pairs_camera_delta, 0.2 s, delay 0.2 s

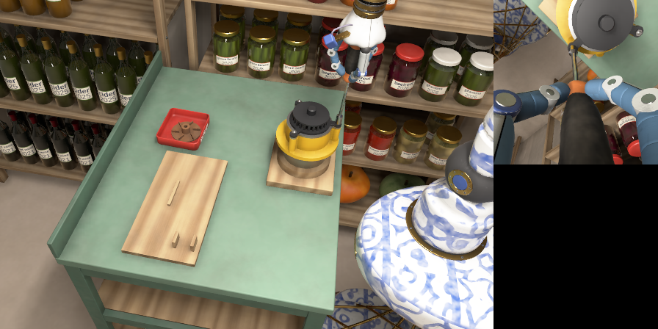R 226 -199 962, -3 62 78, -10 -78 62, 18, tips 0 -14 145, 17 8 145, -16 9 145. Base. Camera 879, 3 -68 -73

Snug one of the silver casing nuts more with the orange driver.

position x=-1 y=+0 z=+0 rotation rx=-0.8 ry=+14.4 rz=+15.7 grip=-15 thumb thumb_x=+1 thumb_y=+6 thumb_z=-3 index index_x=-26 index_y=-5 index_z=-13 middle middle_x=+27 middle_y=-8 middle_z=-16 | base forward=+0 left=+0 turn_left=+0.0
